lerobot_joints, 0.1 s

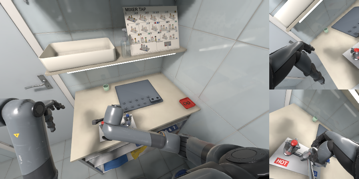R joints 23 18 -56 115 -5 -96 68, 478 11 135, 0 1 -100, 100 -7 0, 27, tips 17 23 123, 25 66 125, 6 68 124, -13 41 58. L joints 11 8 2 138 7 -112 7, 468 267 272, 0 0 -100, -100 0 0, 96, tips 17 13 122, 29 -106 123, 6 -107 125, -18 -107 121. Torso joints 761. Base. Camera 130 -21 681, 71 -19 -68, -26 -96 0
{"right_j1.pos": 23.1, "right_j2.pos": 18.5, "right_j3.pos": -56.1, "right_j4.pos": 114.7, "right_j5.pos": -4.6, "right_j6.pos": -95.8, "right_j7.pos": 67.6, "right_grip.pos": 28, "right_thumb_x.pos": 16.7, "right_thumb_y.pos": 23.5, "right_thumb_z.pos": 123.4, "right_index_x.pos": 25.2, "right_index_y.pos": 66.1, "right_index_z.pos": 124.6, "right_middle_x.pos": 5.6, "right_middle_y.pos": 68.4, "right_middle_z.pos": 124.2, "right_ring_x.pos": -13.4, "right_ring_y.pos": 41.4, "right_ring_z.pos": 57.6, "left_j1.pos": 10.7, "left_j2.pos": 7.8, "left_j3.pos": 1.7, "left_j4.pos": 138.4, "left_j5.pos": 6.6, "left_j6.pos": -111.7, "left_j7.pos": 7.2, "left_grip.pos": 100, "left_thumb_x.pos": 16.9, "left_thumb_y.pos": 12.7, "left_thumb_z.pos": 122.0, "left_index_x.pos": 29.1, "left_index_y.pos": -106.0, "left_index_z.pos": 123.5, "left_middle_x.pos": 5.6, "left_middle_y.pos": -106.9, "left_middle_z.pos": 124.6, "left_ring_x.pos": -18.0, "left_ring_y.pos": -107.0, "left_ring_z.pos": 121.0, "t1.pos": 760.5, "forward.pos": 0.0, "left.pos": 0.0, "turn_left.pos": 0.0}

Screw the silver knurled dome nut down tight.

{"right_j1.pos": 23.3, "right_j2.pos": 9.0, "right_j3.pos": -55.4, "right_j4.pos": 106.7, "right_j5.pos": -13.5, "right_j6.pos": -108.2, "right_j7.pos": 82.4, "right_grip.pos": 13, "right_thumb_x.pos": 18.6, "right_thumb_y.pos": 46.1, "right_thumb_z.pos": 117.3, "right_index_x.pos": 24.3, "right_index_y.pos": 52.9, "right_index_z.pos": 120.3, "right_middle_x.pos": 5.6, "right_middle_y.pos": 55.3, "right_middle_z.pos": 119.4, "right_ring_x.pos": -13.3, "right_ring_y.pos": 41.5, "right_ring_z.pos": 57.4, "left_j1.pos": 10.7, "left_j2.pos": 7.8, "left_j3.pos": 1.5, "left_j4.pos": 138.5, "left_j5.pos": 6.5, "left_j6.pos": -111.7, "left_j7.pos": 7.3, "left_grip.pos": 100, "left_thumb_x.pos": 16.9, "left_thumb_y.pos": 12.7, "left_thumb_z.pos": 122.0, "left_index_x.pos": 29.1, "left_index_y.pos": -106.0, "left_index_z.pos": 123.5, "left_middle_x.pos": 5.6, "left_middle_y.pos": -106.9, "left_middle_z.pos": 124.6, "left_ring_x.pos": -18.0, "left_ring_y.pos": -107.0, "left_ring_z.pos": 121.0, "t1.pos": 760.6, "forward.pos": 0.0, "left.pos": 0.0, "turn_left.pos": 0.0}
